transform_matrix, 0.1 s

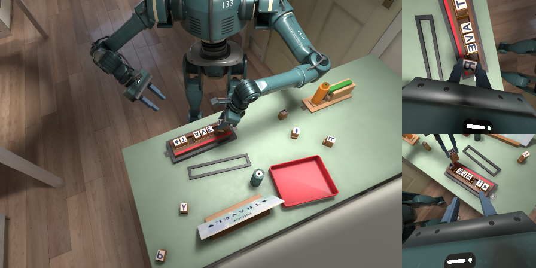R 453 -178 219, 19 64 -74, 96 -28 1, 45. L 474 58 132, 0 -39 -92, -100 0 1, 28. Base. Camera 951 71 884, -49 -10 -87, -9 99 -7
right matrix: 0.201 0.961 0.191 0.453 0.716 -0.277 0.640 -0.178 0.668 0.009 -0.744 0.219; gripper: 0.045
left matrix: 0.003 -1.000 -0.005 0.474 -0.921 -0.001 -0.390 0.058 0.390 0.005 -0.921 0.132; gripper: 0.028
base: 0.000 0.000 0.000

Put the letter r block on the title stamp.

right matrix: 0.201 0.961 0.190 0.453 0.716 -0.277 0.641 -0.178 0.668 0.007 -0.744 0.219
left matrix: 0.230 -0.968 0.101 0.494 -0.891 -0.251 -0.378 -0.007 0.391 -0.003 -0.920 0.126; gripper: 0.020
